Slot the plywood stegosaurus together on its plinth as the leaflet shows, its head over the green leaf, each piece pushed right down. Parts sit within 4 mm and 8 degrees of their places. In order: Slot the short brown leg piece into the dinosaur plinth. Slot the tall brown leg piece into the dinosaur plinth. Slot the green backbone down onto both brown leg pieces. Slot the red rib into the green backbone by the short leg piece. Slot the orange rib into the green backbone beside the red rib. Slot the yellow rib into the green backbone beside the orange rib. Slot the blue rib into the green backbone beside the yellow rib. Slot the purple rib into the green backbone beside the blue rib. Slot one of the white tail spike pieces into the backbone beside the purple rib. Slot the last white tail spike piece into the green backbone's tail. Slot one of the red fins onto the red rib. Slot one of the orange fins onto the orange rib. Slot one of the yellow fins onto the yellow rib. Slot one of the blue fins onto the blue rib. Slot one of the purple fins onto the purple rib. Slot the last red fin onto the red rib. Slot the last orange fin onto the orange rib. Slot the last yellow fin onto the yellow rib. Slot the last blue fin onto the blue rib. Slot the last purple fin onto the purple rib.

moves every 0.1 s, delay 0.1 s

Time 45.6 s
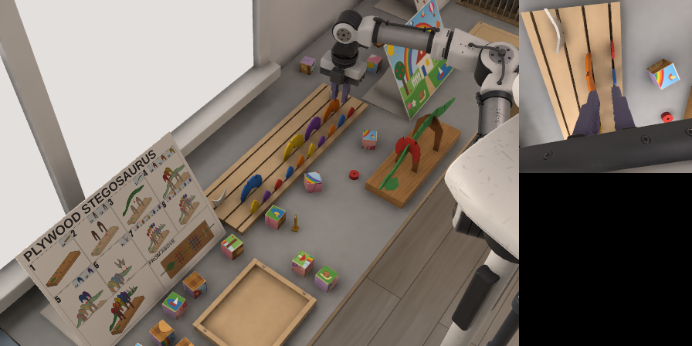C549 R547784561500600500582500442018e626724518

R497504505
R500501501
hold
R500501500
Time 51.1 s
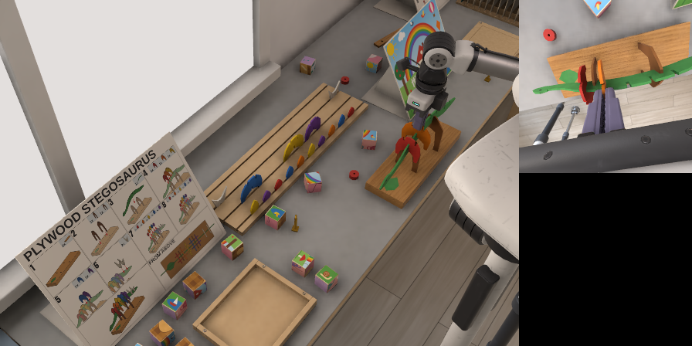C549 R593768516500600502563499577003e677727486

R500505500
R500505500
R500504500
hold
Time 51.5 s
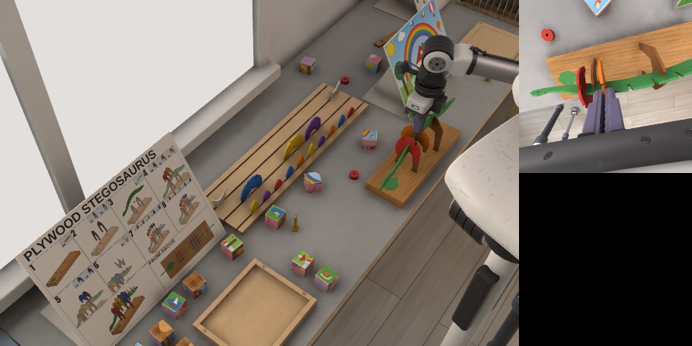C549 R593770516500600502563499577003e677728486

hold
hold
R500500500
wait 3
R500500500500500500515
hold
hold
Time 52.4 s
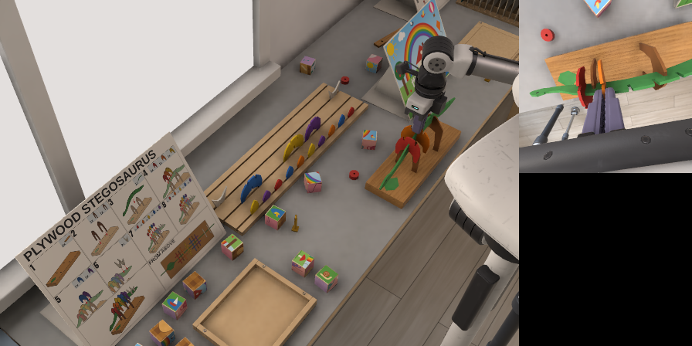C549 R593770516500600502563499577003e677728486

hold
hold
hold
R500498500
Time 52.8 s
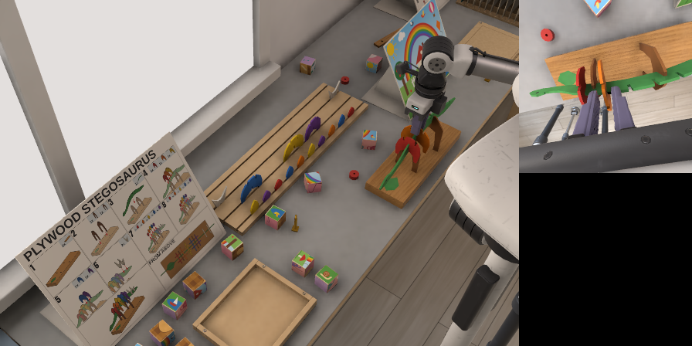C549 R593770516500600502563499577018e677728486

R500488500
R495480501500497500500
R476484504500485500500
R456495508500474500500e464495537
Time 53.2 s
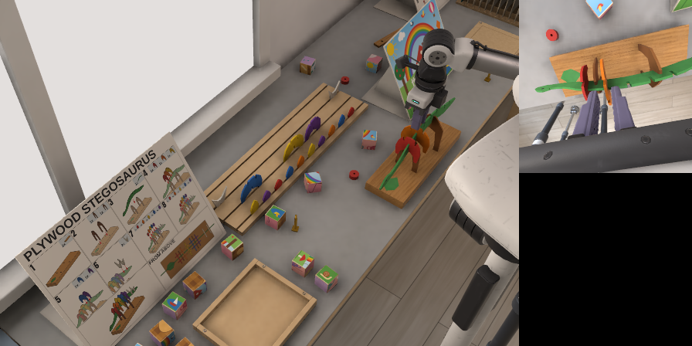C549 R589764516500600502556499583018e673726490

R446506509500469500500e456500542
R445511509500467500500e453507541
R446514509500467500500e452510537
R446516509500468500500e451510532
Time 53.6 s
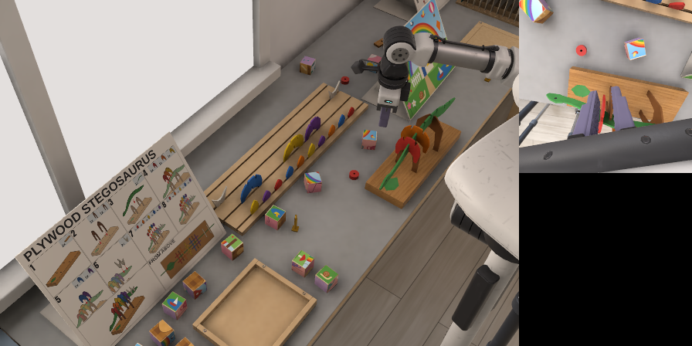C549 R566768520500600501512499599018e654727507

R446517509500468501500e451510527
R446517509500467501500
R446518509500467500500
R446520509500468500500
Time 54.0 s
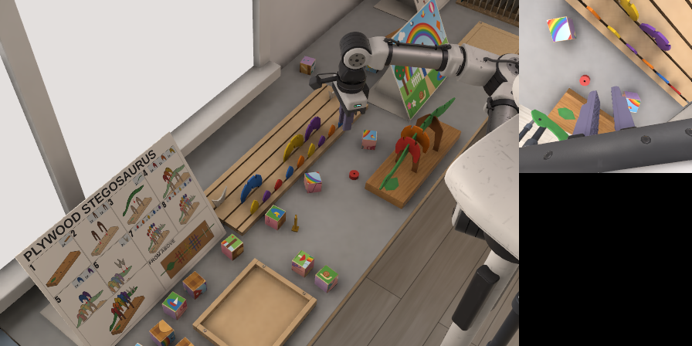C549 R543775524500600500464500593018e632732518

R446521510500468501500e449511512
R449521509501469501500
R457519508501474501500
R469516506501481500500
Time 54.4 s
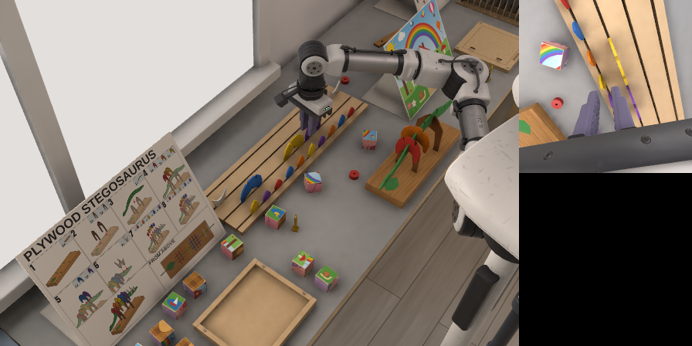C549 R521783528500600500428500569018e611737522

R484509504500490500500
hold
R500500500
hold
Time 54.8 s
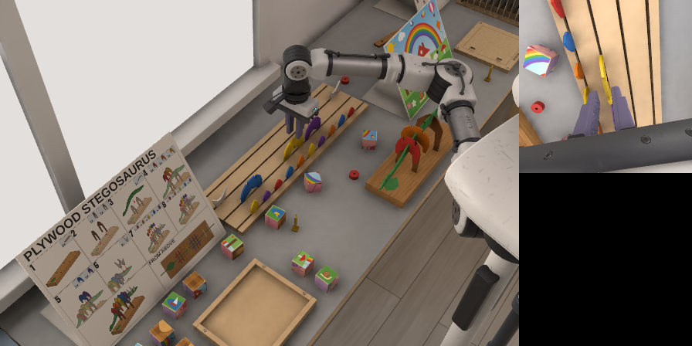C549 R517786528500600500422500563018e607739522

R500502500
R500508501
R500513501
R500513500
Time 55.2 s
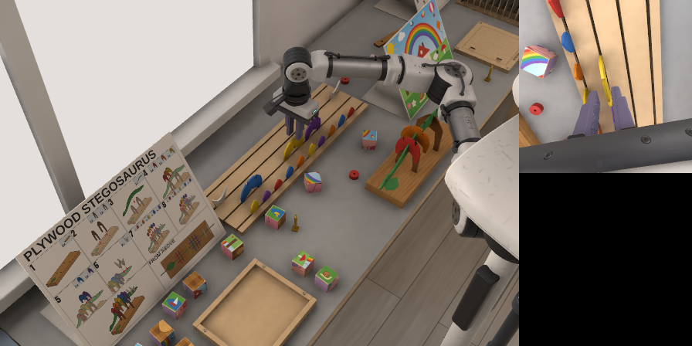C549 R517790529500600500422500563018e607740522

R500509500
R500505500
hold
R500500500
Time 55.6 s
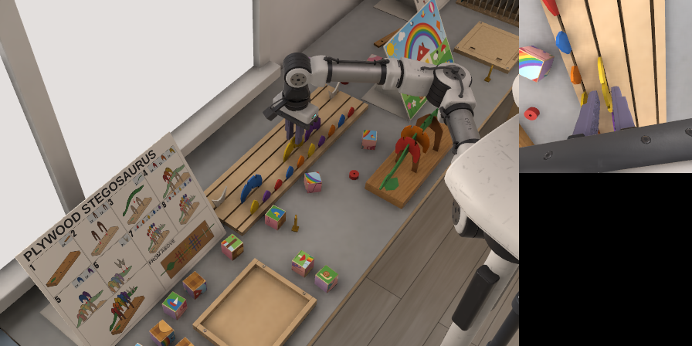C549 R517791529500600500422500563018e607742522

R500499500500500500482
hold
R500500500
hold
hold
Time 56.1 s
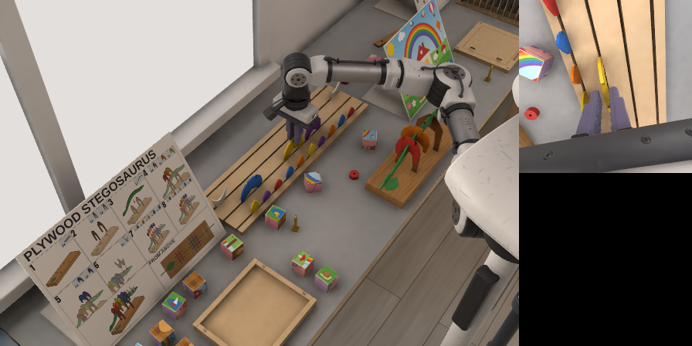C549 R517791529500600500422500563004e607742522

hold
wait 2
R500490500e500490499
R503478500500501500500
R516466499500509500500
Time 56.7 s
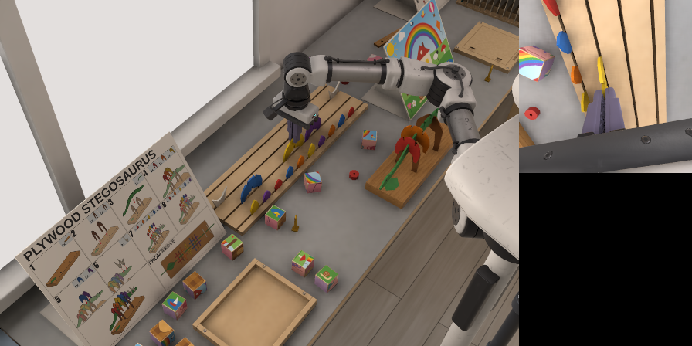C549 R517789529500600500422500563003e607739522

R531460499500518500500
R544463499500524500500e540481495
R551469499500527500500e548480491
R554473500500529500500e552470484
